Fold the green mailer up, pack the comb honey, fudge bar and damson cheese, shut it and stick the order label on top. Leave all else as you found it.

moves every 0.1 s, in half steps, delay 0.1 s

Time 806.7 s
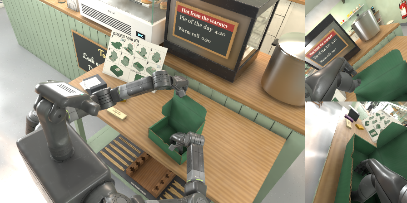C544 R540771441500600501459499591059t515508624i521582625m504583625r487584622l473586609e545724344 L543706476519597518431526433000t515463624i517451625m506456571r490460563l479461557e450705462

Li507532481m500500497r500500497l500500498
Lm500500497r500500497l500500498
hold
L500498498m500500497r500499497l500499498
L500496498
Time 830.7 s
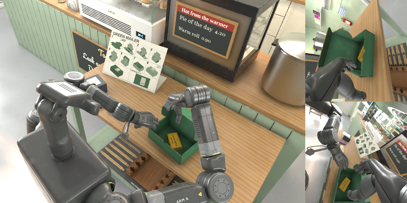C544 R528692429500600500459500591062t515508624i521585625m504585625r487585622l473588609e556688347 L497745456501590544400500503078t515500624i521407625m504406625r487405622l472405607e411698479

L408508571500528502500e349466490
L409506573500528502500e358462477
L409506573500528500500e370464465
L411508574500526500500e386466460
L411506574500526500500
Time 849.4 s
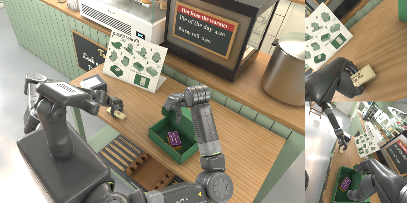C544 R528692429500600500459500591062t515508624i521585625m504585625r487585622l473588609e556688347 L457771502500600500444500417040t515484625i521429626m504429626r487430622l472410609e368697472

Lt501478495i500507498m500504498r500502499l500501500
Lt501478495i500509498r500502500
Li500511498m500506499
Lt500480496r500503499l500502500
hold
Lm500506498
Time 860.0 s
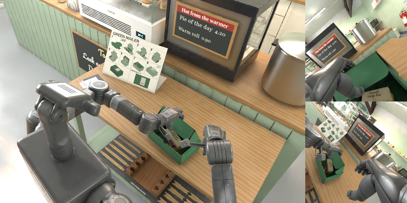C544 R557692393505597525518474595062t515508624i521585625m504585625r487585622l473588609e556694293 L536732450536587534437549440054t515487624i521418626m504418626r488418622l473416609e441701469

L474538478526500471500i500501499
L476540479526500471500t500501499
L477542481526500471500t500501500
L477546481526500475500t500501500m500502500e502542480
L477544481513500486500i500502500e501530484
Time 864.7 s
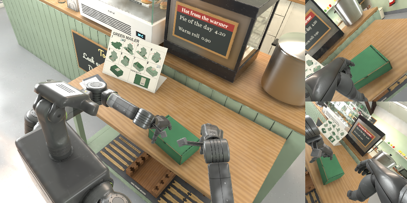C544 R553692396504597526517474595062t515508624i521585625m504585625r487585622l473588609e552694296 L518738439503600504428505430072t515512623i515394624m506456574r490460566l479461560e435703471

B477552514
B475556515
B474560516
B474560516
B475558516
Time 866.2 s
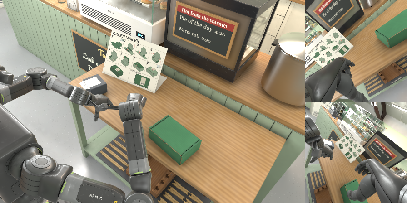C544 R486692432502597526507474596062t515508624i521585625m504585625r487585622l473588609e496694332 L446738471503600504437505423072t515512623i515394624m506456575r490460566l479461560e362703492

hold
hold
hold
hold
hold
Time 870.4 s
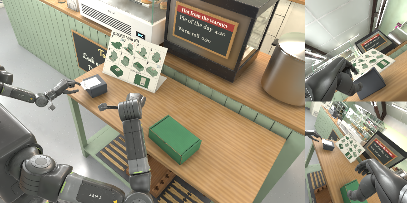C544 R485692432502597526506474596062t515508624i521585625m504585625r487585622l473588609e496694332 L394755538571547553463588472016t515475625i515432625m506456574r490460566l478461560e292709486

L525498519
L516498511
hold
hold
hold
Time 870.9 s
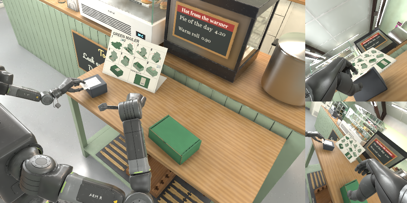C544 R485692432502597526506474596062t515508624i521585625m504585625r487585622l473588609e496694332 L399755542571547553463588472016t515475625i515432625m506456574r490460566l478461560e296712487

hold
hold
L498498500
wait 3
Lt500494500i500504500
hold
Lt500494500i500504500
Lt500495500i500505500
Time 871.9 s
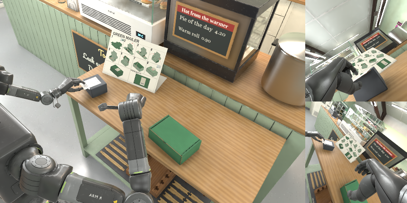C544 R485692432502597526506474596062t515508624i521585625m504585625r487585622l473588609e496694332 L399755542570547553463588472009t515470625i515435625m506457574r490460566l478461560e296711487

Lt500495500
Lt500495500i500505500
Lt500495500i501505500
Lt500495500i501505500
Lt500495500i501505500
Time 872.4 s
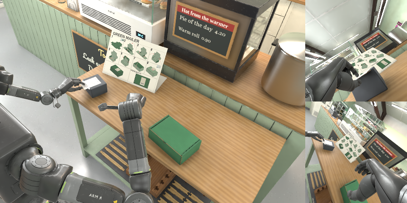C544 R485692432502597526506474596062t515508624i521585625m504585625r487585622l473588609e496694332 L399755542570547553463588472000t515463625i516442626m506457574r490460566l478461560e296711487

Lt500495500i500505500
Lt500498499i500502500
Lt501486494i502513494m500500498r500500498l501500499
Lt503474488i505525487m500500497r500500497l501500497
Lt504467482i507533480m500500497r500500497
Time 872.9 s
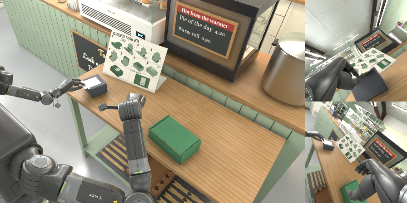C544 R485692432502597526506474596062t515508624i521585625m504585625r487585622l473588609e496694332 L399755542571547553463588472000t515458624i516445625m506456573r490460565l479461559e296711487

Lm500500497r500500497l501500497
Rt500503500i500497500m500497500r500497500l500498500 L498500498t504470483i507532481m500500497r500500497
Rt500509500i500491500m500492500r500492500l500493500 L500490498t504470484m500500497r500500497l501500498
Rt500512500i500488500m500488500r500488500l500489500 L504478501m500500497r500500497l500500498
Rt500511500i500488500m500488500r500488500l500490499 L507464504t504471484m500500497l500500498
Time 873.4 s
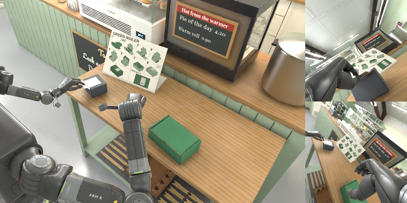C544 R485692432502597526506474596051t515513625i521579625m504580625r487580622l473582610e496694332 L400754542571547553463588472000t515455623i516446625m506456568r490460561l479461555e296711487

Rt500510500i500489500m500488500r500489500l500490500 L511454506m500500497r500499497l500500498
Rt500509500i500495500m500495500r500494500l500496500 L516446511
Rt500503500i500497500m500496500r500496500l500495500 L520440514m500500497l500499498
Rm499500500 L516436511
Rt500506498i500495499m500497499 L511430508t504473485i507532481m500499498r499499499l500499499
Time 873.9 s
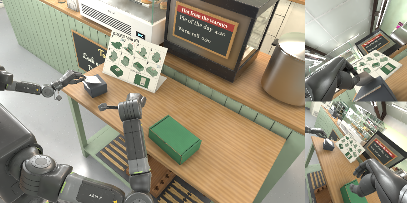C544 R485692432502597526506474596027t515526625i521567625m504567625r487567622l473571609e496694332 L403742545570547553463588472000t515454623i516446625m507456564r490459557l479460552e295707488

Rt500502500i500499500m500499500 L500420500e481464502
Rt500506499i500498500m500499500 L493416494e476460499
Rt501511498i500495499m500498500 L491444492r500499499l500499500
Rt500499500i500501500m500500501
Rm500501500
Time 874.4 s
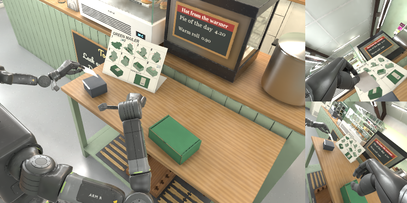C544 R485692432502597526506474596013t516535623i521562625m504565625r487566622l473569609e496694332 L403725545570547553463588472000t515454623i516446625m507455563r490458556l478459551e291700488

hold
hold
hold
hold
hold
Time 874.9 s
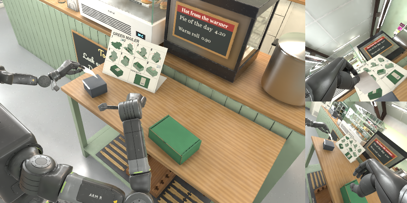C544 R485692432502597526506474596023t515528624i521565625m504566625r487566622l473569609e496694332 L403726545570547553463588472000t515454623i516446625m507455563r490458556l478459551e291700488

R500498498
hold
hold
hold
B500498501
B501492503
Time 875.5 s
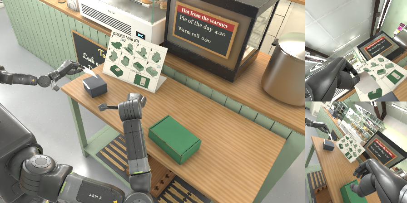C544 R485692432502597526506474596023t515528624i521565625m504566625r487566622l473569609e496694332 L403726545570547553463588472000t515454623i516446625m507455563r490458556l478459551e291700488

B503483506
B505474509
B506466512
B507458515
Lt504474486i507533480r500499499 B508450518
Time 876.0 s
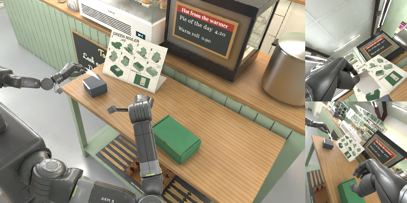C544 R494692429501597526504474597023t515528624i521565625m504566625r487566622l473569609e507694329 L409726540569547555464588471000t515454623i516446625m507455563r490458556l478459551e297700481

B509445520
B510440522
B511437523
B512434525
B512432525
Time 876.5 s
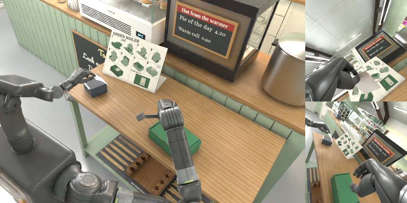C544 R518692424499597526496474596023t515528624i521565625m504566625r487566622l473569609e537694326 L424725527564547561466588468000t515454623i517446625m507455563r490457556l478459551e316700461

B512431525
B512433524
B512436523
B511439522
B510444521
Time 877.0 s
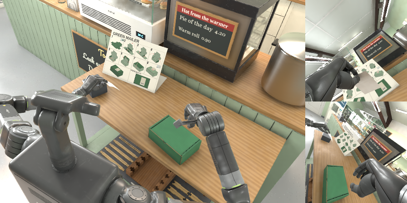C544 R546692420497597526487474596023t515528624i521565625m504566625r487566622l473569609e573694324 L443725514558547566469588465000t515454623i517446625m507455563r490457556l478459551e341700438

B509449519
B508455516
B506462513
B505470511
B503480508
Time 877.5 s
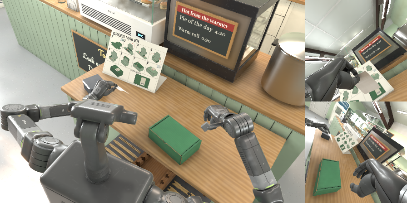C544 R565692419495597525481474595023t515528624i521565625m504566625r487566622l473569609e600694325 L457725507554547570471588463000t515454623i517446625m507455563r490457556l478459551e361700424

B502489504
hold
hold
hold
hold
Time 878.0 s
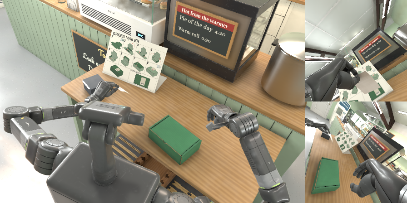C544 R567692419495597525480474595023t515528624i521565625m504566625r487566622l473569609e606694326 L458726506553547570472588463000t515454623i517446625m507455563r490457556l478459551e365700421

hold
R502540511491492496500 L534498472500502500500
R499580524479484494500 L566498446500504500500
R499604533473480492500 L585500432500506500500
R501602533475480491500 L583498433t505475487i507533479
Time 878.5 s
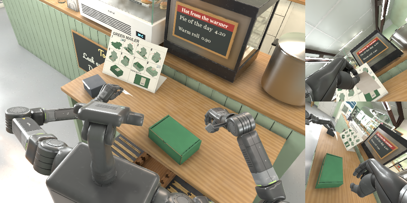C544 R567702422496599516473484595023t515528624i521565625m504566625r487566622l473569609e605696329 L467726499555547569471588463000t515454623i517446625m507455563r490457556l478459551e367701422

R499602533475480491500 L583498433500504500500e534518523
R498600530475480491500 L583498431500506500500e541518527
R498602530475480491500 L583496431500506500500
R496594528477482491500 L583498431500506500500
R496560518485488493500 L584498429500506500500
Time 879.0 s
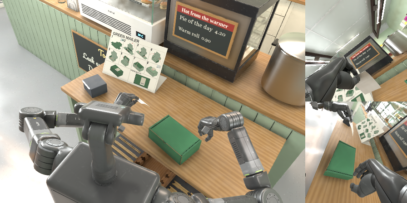C544 R568729429503600493456507589023t515528624i521565625m504566625r487566622l473569609e601704341 L488726482558547567469588464000t515455623i517446625m507455563r490457556l478459551e376707427

R499522506 L583498431500506500500e562530525
L581498431500506500500e569528524
L581496431500506500500e573530521
L581496431500506500500t505473486i507532480e579534514
L581498433e584532511
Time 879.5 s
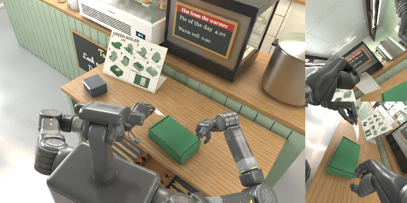C544 R568734431506599489453512587023t515528624i521565625m504566625r487566622l473569609e599706345 L510726465561547564468588466000t515456623i517447624m507455563r490457556l478459551e392715433

L583498431500504500500e588532508
L581498431500506500500e589530502
L581498431500506500500e588528498
L574498436500506500500e587524493
L547498459e557516493
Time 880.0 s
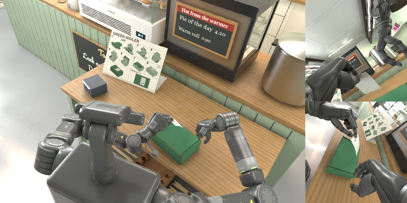C544 R568734431506599489453512587023t515528624i521565625m504566625r487566622l473569609e599706345 L532726448563547561466588467000t515456623i517447624m507455563r490457556l478459551e414723435

L515496485e521506496
L498496498e504500501
Le500498500
hold
R492500511 L500510502497498495500
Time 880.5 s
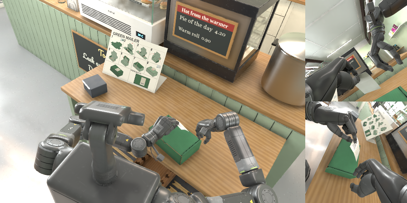C544 R568734431506599489453512587023t515528624i521565625m504566625r487566622l473569609e599706345 L536725444564547560465588468000t515456623i517447624m507455563r490457556l478459551e422725434

R478510530 L503536505490494490500
R464516546 L503550507488494487500
R461518551 L499546504491496492500e504526482
R461516551 L494536499497498495500e500516490
R463516550 L489530492e496512491
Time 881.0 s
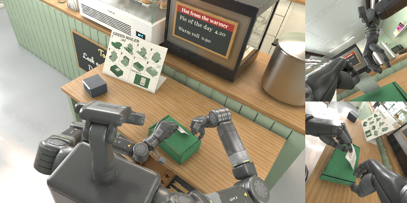C544 R561738440506599489453512587023t515528624i521565625m504566625r487566622l473569609e595708353 L537735446565547559473588460000t515456623i517447624m507455563r490457556l478459551e422731430

R464518546 L486530487
R465522544 L486530487
R468526536 L488530489
R474528529 L489532492
R482530517 L491530492
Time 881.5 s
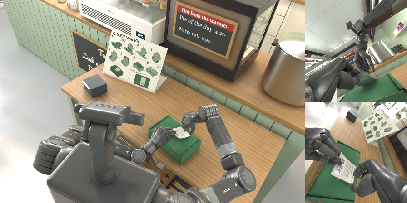C544 R553744451506599489453512587023t515528624i521566625m504566625r487566622l473569609e588711364 L534743443565547560473588460000t515456623i517447624m507455563r490457556l478459551e421734427

R489532506 L493530494
R492530498 L495522495t506473486e499504496
R496522497 L497510495e502498500
R495512495 L498500498
R486504487
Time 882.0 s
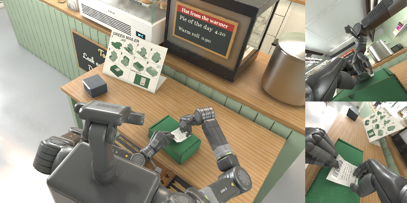C544 R551751453506599489453512587022t515528624i521565625m504566625r487566622l473569609e585714365 L533749442565547560473588461000t515456623i517447624m507455563r490457556l478459551e420736425

R480502480
R478502477i501502501m500500501
R478502477
R476504477
R480506480
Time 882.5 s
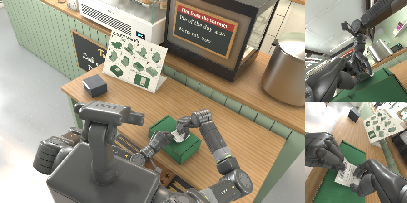C544 R547751449506599490453511588022t515528624i521565625m504566626r487566622l473569609e586715363 L533749442565547560473588460000t515456623i517447624m507455563r490457556l478459551e420736425

Ri501503501 L498496500500500500500
hold
hold
Ri500504501 Lt507471485i507531481
L498498498500500500500
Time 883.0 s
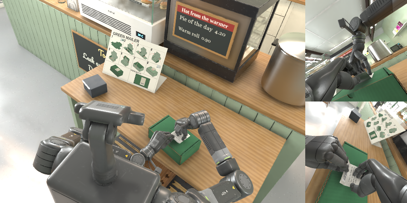C544 R545751447505599490453511588022t515528624i521565625m504566625r487566622l473569609e586716362 L533749442565548559473587460000t515457623i517448624m507455563r490457556l478459551e420736425

Rm500501500
hold
Ri501505501
hold
hold
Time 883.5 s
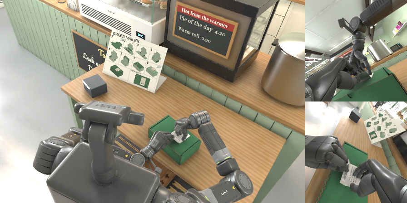C544 R545751447505599490453511587023t515528624i521565625m504566625r487566622l473569609e586716362 L533750442565548559472587460000t515456623i517447624m507455563r490457556l478459551e420736425

Lt507472485i507531481
Ri500505501 Lt507473485i507530481
Lt507475486i507528482
R497506495i500506501 Lt503489494i503513493
R496508497 Lt499503500i500497501
R498512498 L498494498t500504500i500495502
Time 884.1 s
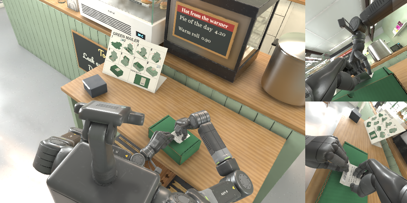C544 R545751447505599490453511587023t515528624i521565625m504566625r487566622l473569609e586716362 L533750442565548559472587460000t515457623i518448624m507455563r490457556l478459551e420736425

R498514498 L500488500t499504500i499494501
R499514496m500501501 L500486502500500498500i499495500
R499516496 L502488502t501501500i499496500
Ri501508502 L500490502t501505500i498492501m500500502r500501502l500501503
L500490502t502506500m500501507r500502506
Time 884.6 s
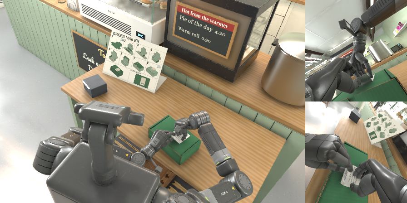C544 R545752447505599491453510588021t515528624i521564624m504564624r487566622l473569609e586716362 L534747443565547559473588460003t514466624i516440625m507455563r490457556l478459551e420736426

Ri501509502m500503502 Lt502505500m500501505r500501504l501503504
Ri501510502 Li500498500m500501507l501501505
Rm500504502 Lm500500505r500502504
Lt502499500m500500505
Ri500511503 Ll500500502
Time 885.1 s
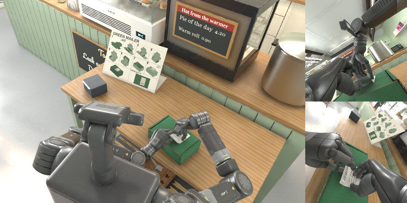C544 R545752447505599491453510588021t515528624i521564624m504565624r487566622l473569609e586716362 L534746443565547560473588460012t514472624i515433626m507457572r490460563l479461558e420736426

Lt503498500r500500502
Ri500512503m500505503
L496498497t503497500
L491496492r500499501
Ri501513502 L486494487t502497500
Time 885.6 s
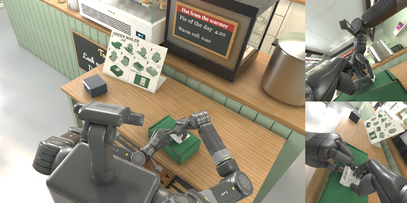C544 R545751447505599491453510588022t515528624i521564625m504565625r487566622l473569609e586716362 L533747443565547560473588460012t515472625i515433626m507457574r490460565l478461560e420736426

L483492484
L483490484t502493499
Ri501513502m499506502 L481488482t502492498
L482494486t499499499
L484496489t498502500
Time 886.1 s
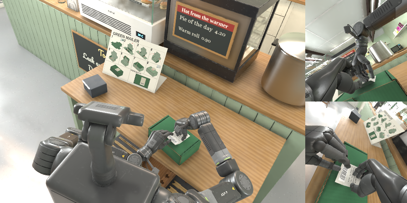C544 R545751447505599491453510588023t515528624i521566626m504566626r487566622l473569609e586716362 L530745439565547559473588460007t517467624i515433626m507457574r490460566l478461560e417736425

L489498494
Ri501512501 Le499496504
L500498502
hold
hold
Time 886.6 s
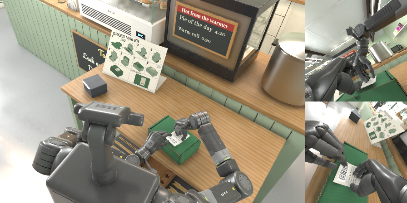C544 R545751447505599491453510588024t515528624i521567625m504566625r487566622l473569609e586716362 L528745437565547560473588460010t515470624i515433626m507457574r490460566l478461560e415736425

Rm500505502
Ri501510502
hold
L499502504
hold
Ri500509502
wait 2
R497512493496506499500i500509502 L480492486
R494506489496510499500 L459484473
